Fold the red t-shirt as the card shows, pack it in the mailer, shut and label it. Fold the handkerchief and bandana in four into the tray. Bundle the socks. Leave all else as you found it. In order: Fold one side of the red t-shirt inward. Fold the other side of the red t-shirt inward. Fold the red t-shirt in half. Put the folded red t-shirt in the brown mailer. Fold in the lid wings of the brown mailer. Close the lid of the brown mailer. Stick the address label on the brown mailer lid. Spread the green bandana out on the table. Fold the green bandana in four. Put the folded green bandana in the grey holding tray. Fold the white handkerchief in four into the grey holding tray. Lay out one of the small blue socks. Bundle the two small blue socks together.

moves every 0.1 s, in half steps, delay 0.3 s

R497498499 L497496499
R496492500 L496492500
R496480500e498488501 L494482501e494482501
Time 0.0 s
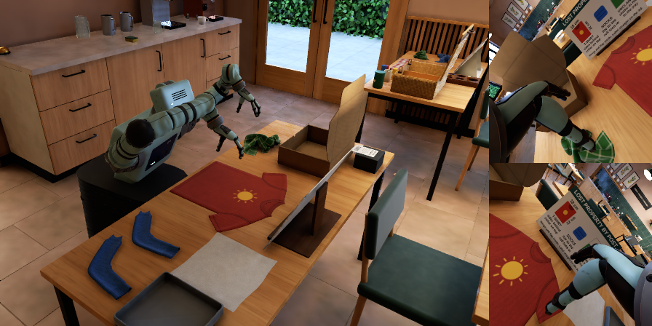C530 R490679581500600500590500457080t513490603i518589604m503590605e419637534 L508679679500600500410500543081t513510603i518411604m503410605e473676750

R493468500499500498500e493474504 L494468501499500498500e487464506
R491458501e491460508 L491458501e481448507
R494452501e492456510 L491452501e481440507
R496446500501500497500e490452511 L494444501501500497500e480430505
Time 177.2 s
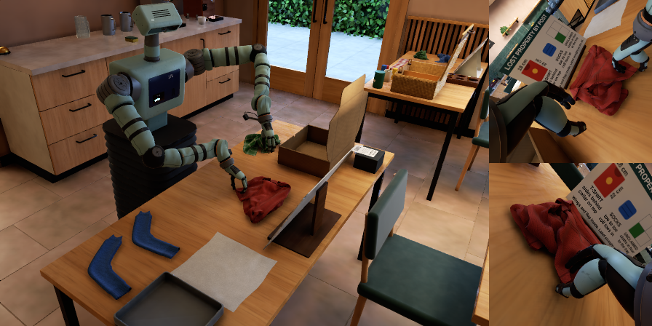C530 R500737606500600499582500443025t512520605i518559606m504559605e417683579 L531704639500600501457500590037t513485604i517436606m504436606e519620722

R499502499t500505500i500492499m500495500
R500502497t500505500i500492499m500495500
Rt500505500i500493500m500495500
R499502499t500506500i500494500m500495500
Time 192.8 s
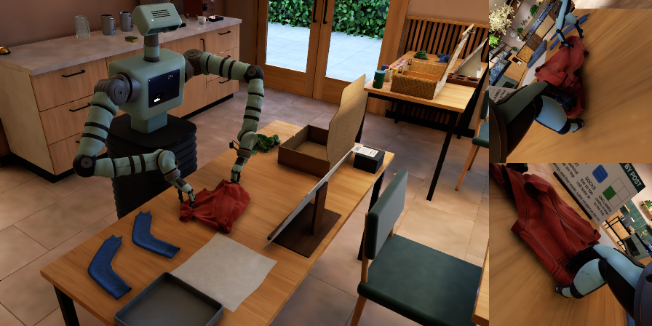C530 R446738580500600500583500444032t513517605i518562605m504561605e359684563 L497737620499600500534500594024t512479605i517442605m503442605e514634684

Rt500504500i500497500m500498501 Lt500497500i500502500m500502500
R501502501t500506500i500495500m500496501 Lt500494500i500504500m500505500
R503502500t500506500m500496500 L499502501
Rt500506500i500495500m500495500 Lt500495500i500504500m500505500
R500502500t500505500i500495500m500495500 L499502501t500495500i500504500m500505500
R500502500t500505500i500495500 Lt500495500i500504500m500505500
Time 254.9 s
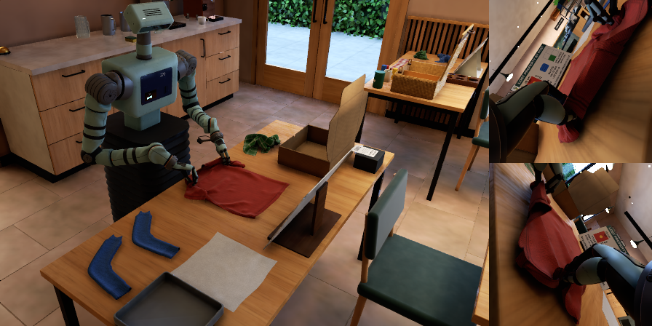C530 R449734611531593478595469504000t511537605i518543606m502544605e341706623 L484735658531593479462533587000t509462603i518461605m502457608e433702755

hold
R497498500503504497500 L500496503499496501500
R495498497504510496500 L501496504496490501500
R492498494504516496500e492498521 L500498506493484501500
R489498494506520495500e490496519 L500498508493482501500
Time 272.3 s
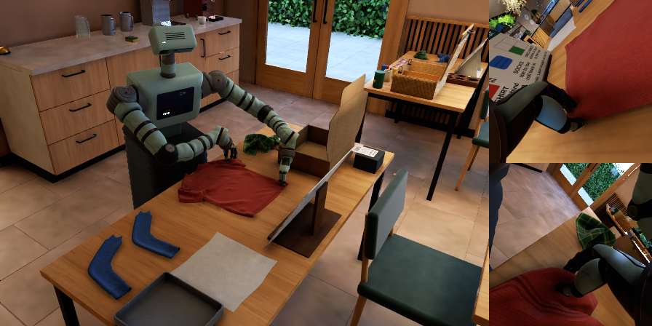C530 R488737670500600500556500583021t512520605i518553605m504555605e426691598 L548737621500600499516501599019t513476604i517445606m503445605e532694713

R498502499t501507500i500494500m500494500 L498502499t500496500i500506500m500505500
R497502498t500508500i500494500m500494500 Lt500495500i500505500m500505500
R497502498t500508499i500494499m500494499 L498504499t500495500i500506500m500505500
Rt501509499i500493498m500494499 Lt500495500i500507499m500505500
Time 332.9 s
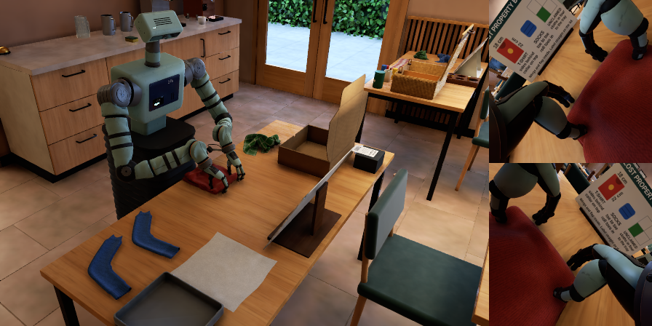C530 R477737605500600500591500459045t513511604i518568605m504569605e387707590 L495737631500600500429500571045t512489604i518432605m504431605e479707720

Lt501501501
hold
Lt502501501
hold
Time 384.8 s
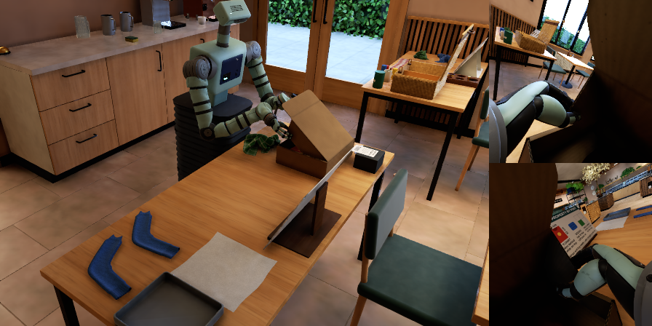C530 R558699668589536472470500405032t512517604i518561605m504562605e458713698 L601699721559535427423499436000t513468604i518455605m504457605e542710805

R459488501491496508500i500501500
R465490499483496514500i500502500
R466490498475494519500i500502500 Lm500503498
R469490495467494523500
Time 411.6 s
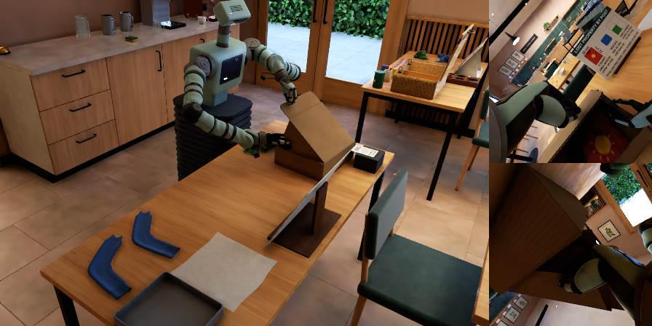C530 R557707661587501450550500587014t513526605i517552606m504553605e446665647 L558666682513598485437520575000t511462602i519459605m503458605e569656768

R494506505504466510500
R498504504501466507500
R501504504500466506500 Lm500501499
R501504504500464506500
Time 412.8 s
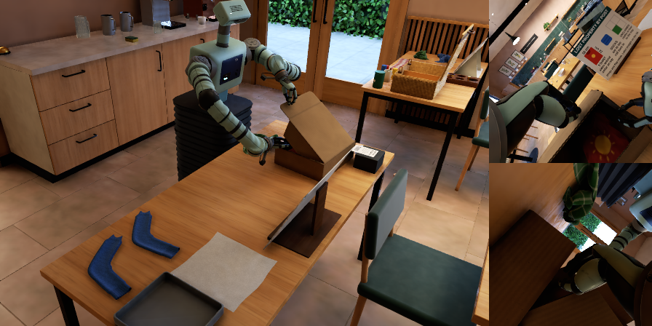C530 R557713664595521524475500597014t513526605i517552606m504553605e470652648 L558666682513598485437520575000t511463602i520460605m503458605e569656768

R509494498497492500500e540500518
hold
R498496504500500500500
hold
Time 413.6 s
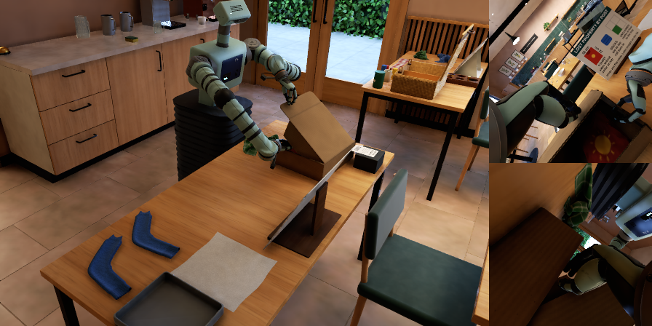C530 R560713663590524535463500593014t513526605i517552606m504553605e482652653 L557666682513598485437520575000t510463602i520460605m503458605e569656768

R498500504
hold
R498500504
R498500504
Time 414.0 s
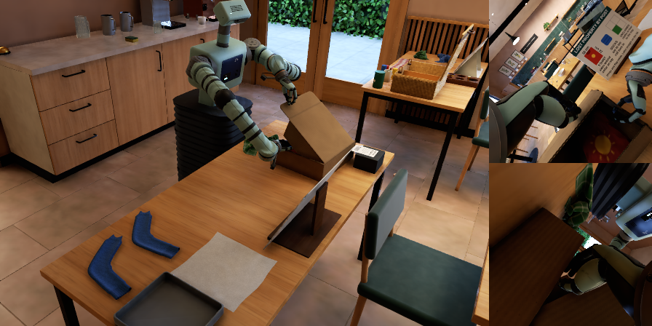C530 R560714663590524535464500593014t513526605i517552606m504553605e482652653 L558666682513598485437520575000t510463602i520460605m503458605e569656768

R500500503
R500500503
hold
R498498504
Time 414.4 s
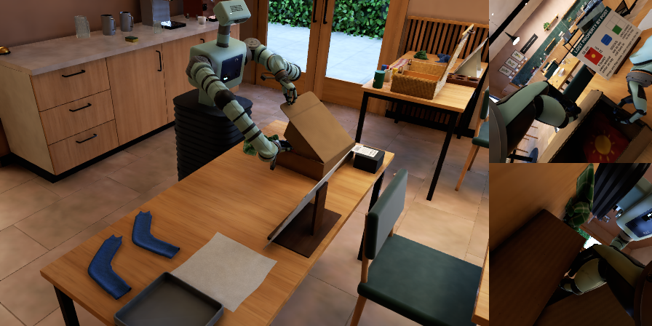C530 R560715663591524535464500593014t513526605i517552606m504553605e483653653 L558666682513598485437520575000t510463602i520460605m503458605e569656768

hold
Lt500501500i500499501
Ri501501500
hold
R498498504 L498500504t499500500
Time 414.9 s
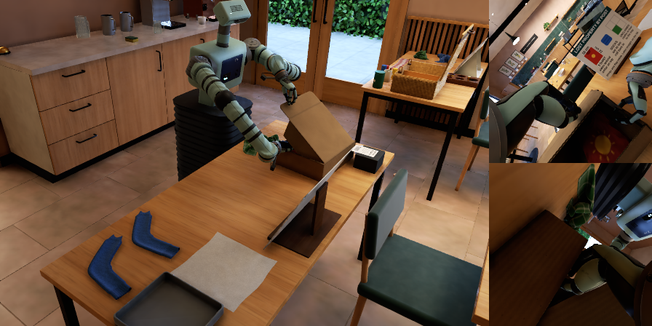C530 R560716663590524535464500593014t513526605i517552606m504553605e483654654 L558666682513598485437520575000t510463602i520459605m503458605e569656768

R498502504 L495504507t499500500i499500500
R497504503 L494506508499500498500i499501500
R497504503 L495506507
L495508507t500501500
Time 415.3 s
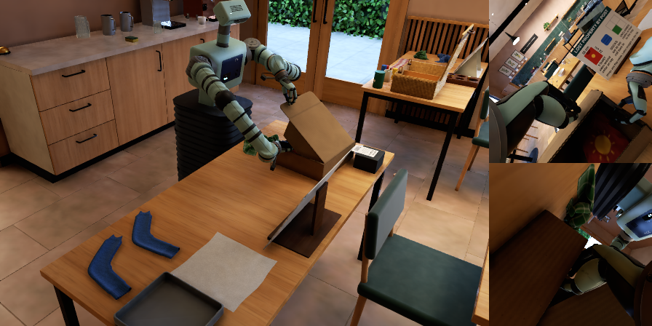C530 R560716663590524535464500593014t512526605i518553605m504553605e483654654 L557667682513598485437520575000t511463602i520459605m503458605e569657768

Rt501500500 L495508507
Ri500500499 L497506505
L497506505
L495508507
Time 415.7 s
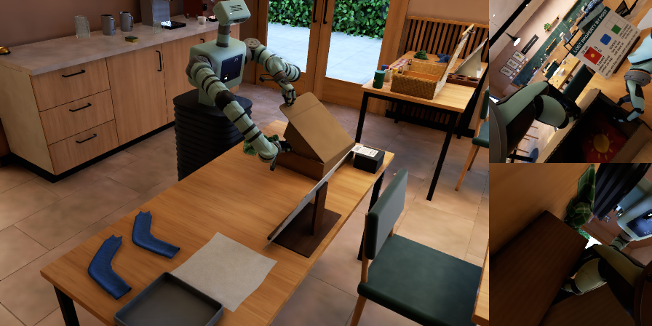C530 R560716663590524535464500593014t512526605i518553605m504553605e483654654 L556669683514598484437521575000t511462602i519458605m503458605e569658769

R498504504 L495508507m500502500
Rt502500500i501502501 L495506507497500500500t500500501
R497502503 L495506507m501502499
Rt502499500 L495508507
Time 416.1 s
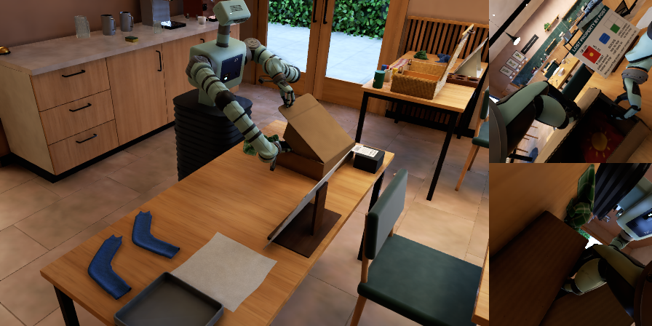C530 R560716663590525535464500593013t512526604i517552604m504553605e483655654 L555671684514598484437521575000t511463601i519459605m503458605e569660769

Rt502499500i502501501 L494508505499500498500
Rt502499500 L494506505
L494508505499500498500t500501500
Ri501499500 L494510505t500497498i499504498m500503498
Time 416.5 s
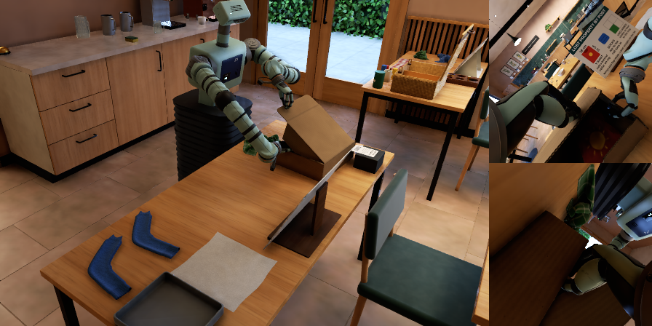C530 R560716663590525535464500593014t513527604i517553605m504553605e483655654 L554673685515597483437523574000t511462602i519458605m503458606e569662770

L495508507499500498500t502485492i498513494m500508496
Rt500498500i501499499 L495508507t503479488i497519489m501511494
L497510505497500497500t503483492i499516492m501509495
Rt500498501 L497512505495500497500t505488496i502510496m502507497
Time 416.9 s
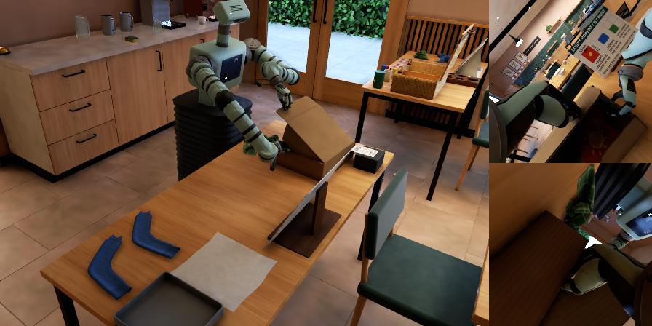C530 R560716663590525535464500593014t514527604i518553606m504553605e483654654 L553675686516597482437524574000t510461601i517459605m503457606e569663771

Rt500497501 L495514504495500497500t504493499i501506498m502505498
Rt499497501i500501500 L497514503496500495500t504498501i501503499m502504499
L497514503495500494500
Ri500501501 L497514503493500495500
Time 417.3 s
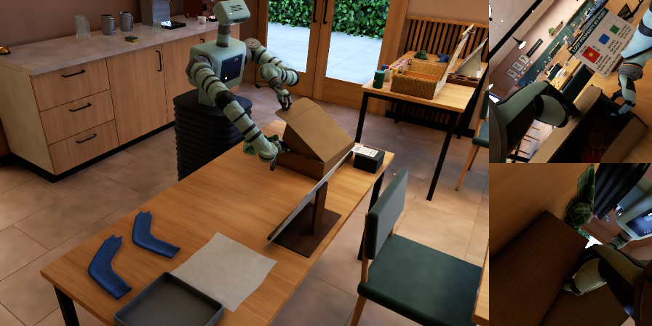C530 R560716663590525535464500593013t514527604i518552605m504553605e483655654 L553677687518596479438528573000t509460601i516462604m502457606e569666772

L496516501495500497500t503501500i500499500m501502498
R498504501t499497501 L496516501495500497500t503500500
Ri501501500e508506506 L496514501493500495500t503498500i499501500m501503498
Rt498497500 L496512501t504493498i499504498m501505497
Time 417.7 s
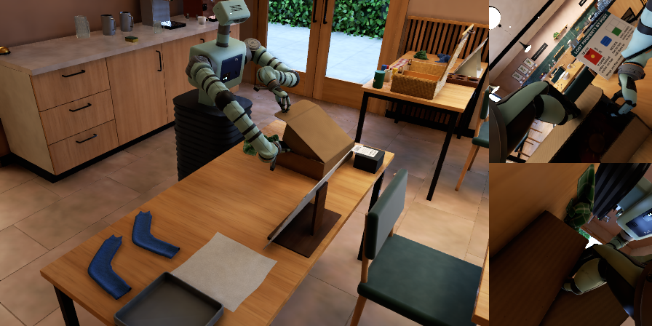C530 R560716663590525535464500593014t514526605i518552605m504553605e483655654 L552679687522594474439534571000t510460603i518462604m503457606e569668774

Lt504492498i499505498m501506498
L500504500500500500500t504491497i499507497m501507497
L500504500t504491496
Lt503496498i499504498m500506497
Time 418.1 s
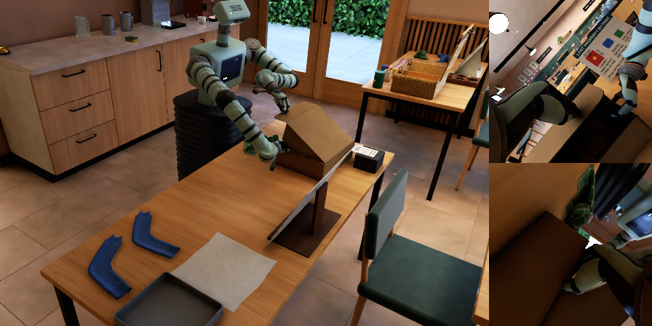C530 R560716663590525535464500593014t513526605i518552605m504553605e484654655 L552681688525593471440538570000t510459602i518461604m503456606e569669775

Lt503495498
Lt504489495i499508496m500508496
Lt505486494i499510496m501509496
L498506501e504496502
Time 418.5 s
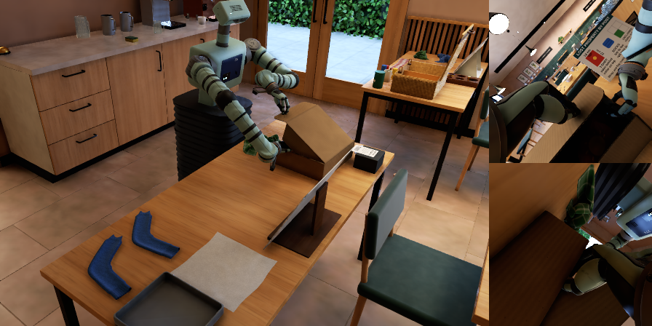C530 R560716663590525535464499593014t513526604i518552605m504553605e484654655 L552681688525592471440538570000t510459602i517461604m503456606e569669775

L496512501500502500500t503494497i500504498m501506497
L494514500t502503501i502499501m500503499
L494514500499500498500i502498501
L494514500t501502500
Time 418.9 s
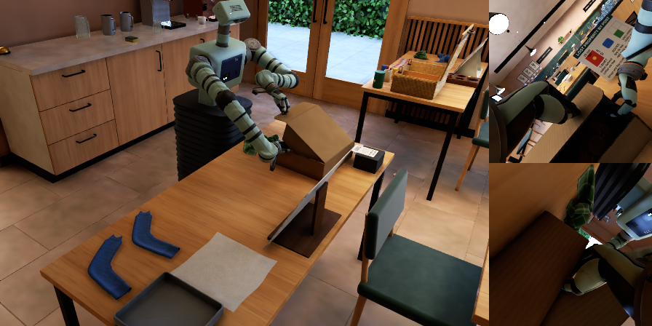C530 R560716663590525535464499593014t513526604i518553605m504553605e484654654 L551682688525592471440538570000t510458602i517462604m503456606e570669775

Rt498497501 L496514501496502498500t501503500i500499500
L497514500495502497500i500499500
R500504503 L500514500493500495500t501501500i500499500
L500516500493500495500i501498501
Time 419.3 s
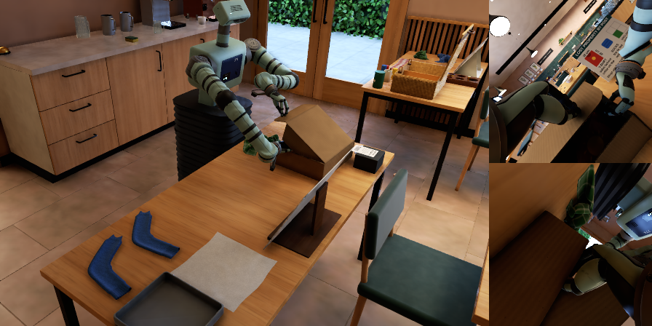C530 R560716663590525535464499593014t513526604i518553605m504553605e484654654 L551684687527591470441540570000t510459602i519460605m502455606e569670776

L500516500493500495500
L500516500492500494500
L503514500491500492500t501501500
L503514500491500492500
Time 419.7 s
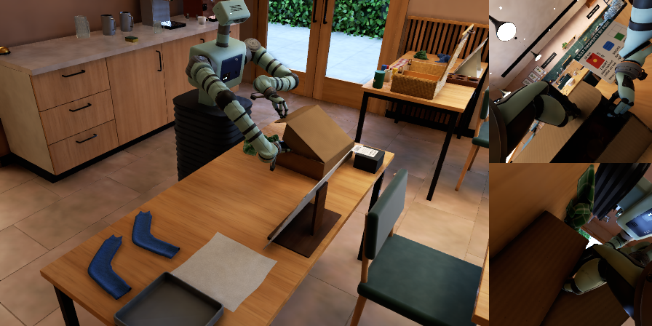C530 R560716663590525535464499593015t513525605i518553605m504553605e484654655 L550686687530589465443546568000t510460602i519461604m502456606e569672777

Rt499498500 L504514499491500492500
L504516499488500492500
L504516499488500492500
L504514499489500491500e503500503
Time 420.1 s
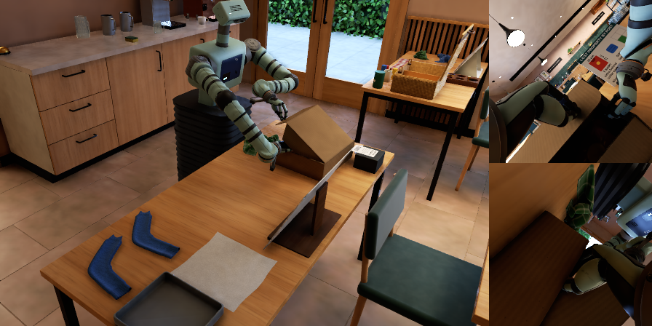C530 R560716663590525535464499593015t512525605i518553605m504553605e484654655 L551689687536584459446555564000t510461601i519461605m502456606e569674779

Rt499499499i502502500 L506512498489500491500
L506512498489500491500t500501500i501499500
L506514498489500491500
L506512498488500492500
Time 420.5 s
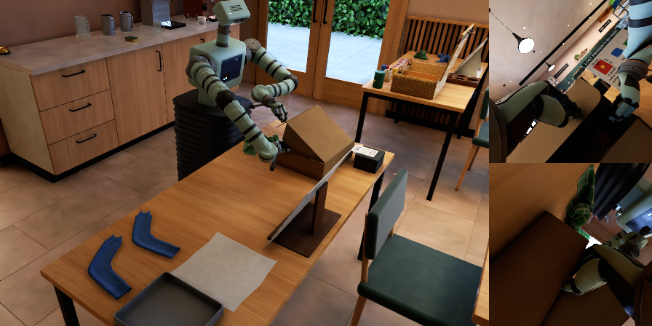C530 R560716663590525535464499593015t512525605i518552605m504553605e484654654 L552691686542577452450564559000t510461601i519461605m502457605e569675780

Rt500501500i500499500m500499500 L507512496488500492500i501498501
Rt501506499i499496499m500497499 L507512496491500492500
Rt501510497i499493498m500496498 L506512495491500492500
L506510495489500491500
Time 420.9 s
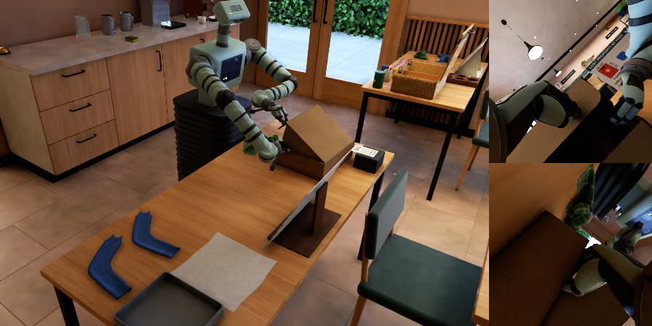C530 R560716663590525535464499593014t513526604i518553605m504553605e484654655 L553693686547569445455572553000t510461601i520461604m502457605e569676780

Rt501506499i500497500m500499500 L507510496489502491500i499500500
Rt501501500i501500500 L509510495491500492500
Rt501498501i501501501m500502501 L509510495491500492500
Ri501502500 L509508495491500492500i500501500
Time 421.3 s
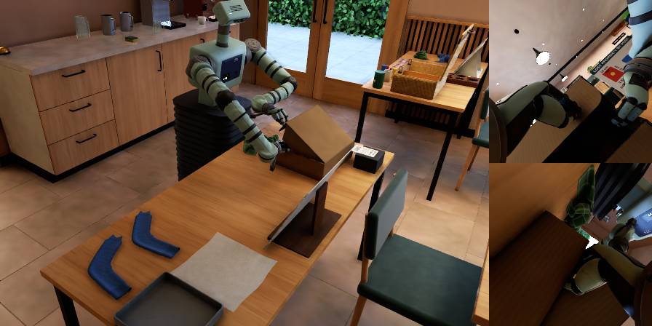C530 R560716663590525535464500593002t512533602i517547603m504549604e484654654 L554695685551562440460579547000t511462602i520459605m503458605e568678781

Rt500497501 L509506495492500494500e498496494
Rt500497501i501502500m500501500 L505504496
Ri501502501m500501500
Rt501497501i501502501 Li499500500
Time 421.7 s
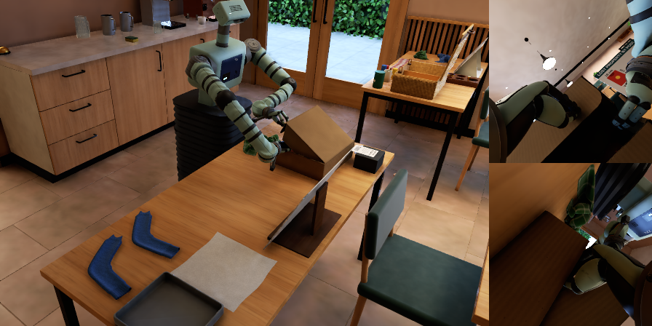C530 R560716663590525535464500593005t512532603i517549604m504551605e484654655 L555697683555553436466585541000t510462602i520460605m503458605e567678780

hold
Rt501496501i500502500 L504502499499500498500i499501500
L509502495495500497500
Rm500501500 L510502494493500495500
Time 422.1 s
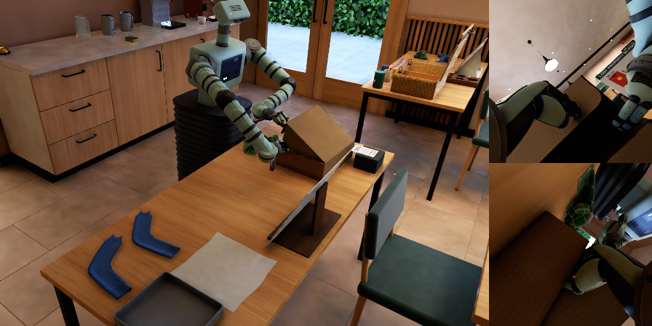C530 R560716663590525535464500593007t512531603i517550605m504552605e484654655 L555697683555553436466585541000t510462602i519459605m503458605e567678780

L513504494492500494500
Ri501501501 L513504494490500495500
Rt501498501 L513502494492500494500m500500501
Ri501500500 L512502495492500494500t501500500
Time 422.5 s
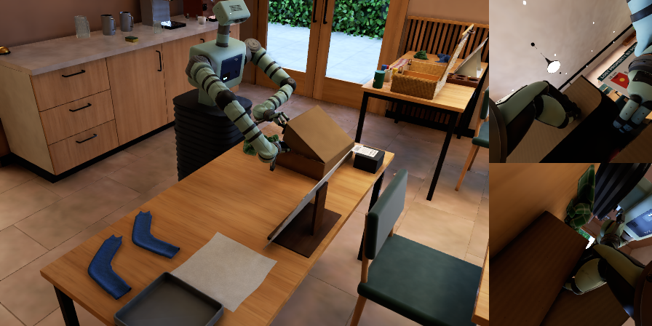C530 R560716663590525535464500593009t512530603i517551604m504552605e484654655 L557698682557548433469588537000t510462602i519460605m503458605e566679779

L512502492492500494500
L512502492492500494500m500499500
Ri501501500 L512502492492500494500
Rt501498500 L512502492493500495500
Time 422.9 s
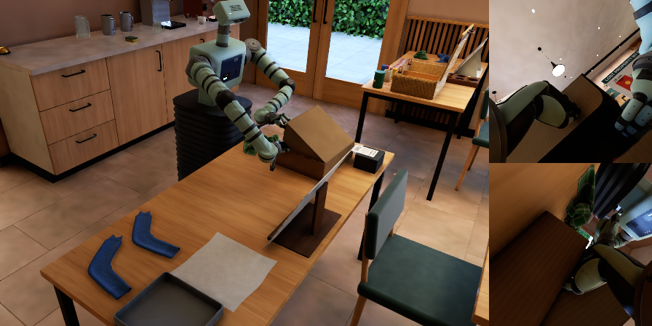C530 R560716663590525535464500593010t512529604i517550605m504553605e484654655 L559699681559540430474592530000t510463602i519460605m503459605e565680779

L512502492493500495500
L512502492495500494500i501500500
L510502494495500494500
Rt501500500m500499500 Lt500500499
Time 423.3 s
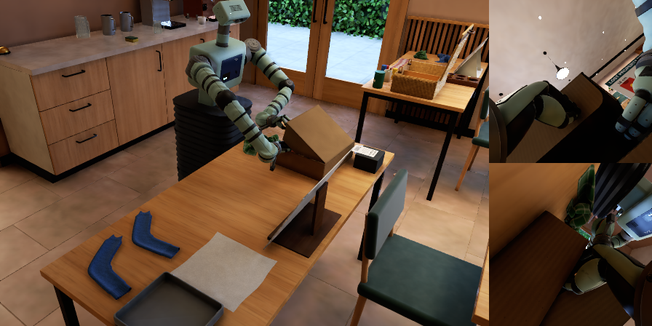C530 R560716663590525535464500593010t512529604i517551604m504553605e484654655 L561699679561534428477594526000t510463602i519460605m503458605e564680778

Rt501502500i500499500 Li500499500
Lm499499501
hold
Rt501500500i501501500 L503498500501500502500
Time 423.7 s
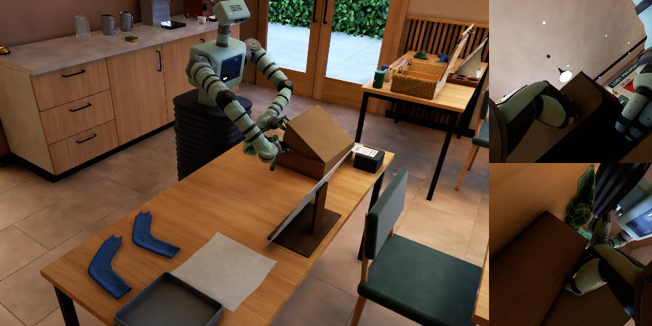C530 R560716663590525535464500593008t512530604i517550604m504552605e484654655 L562699678562531428480595524000t510463601i519462604m502458605e563681777

Rt501499500 L494492508508500509500m500499501
Rt501498500 L485484516516500515500e519486510
Rt501498501i501501501 L480480520520500517500e522482510
L480482517520500517500
L489488509
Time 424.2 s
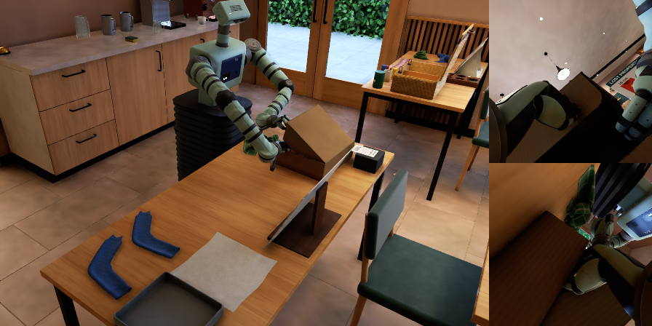C530 R560716663590525535464500593009t511529603i517550604m504552605e484654655 L560698680559539430474592530000t510464601i519462604m502459605e565680778

Rm500501500 L498494501504500502500
hold
hold
Rt502499500i500501500 L498484507507498508500
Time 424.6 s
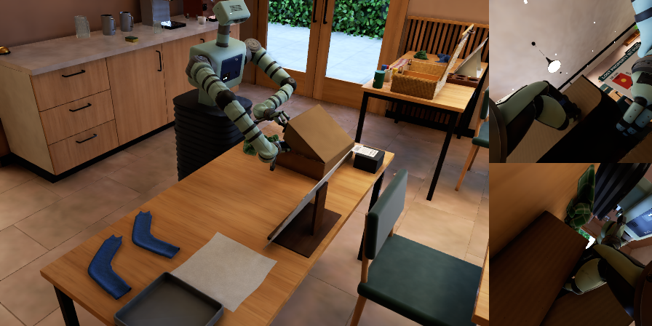C530 R560716663590525535464500593011t511528604i517551605m504552605e484654655 L557696683556550434467587538000t510464601i519462604m502459605e567678780

L495472512516494515500
L492466512519492518500m501500500
L489466509519492518500m501500500
L489466509519490518500e491500487
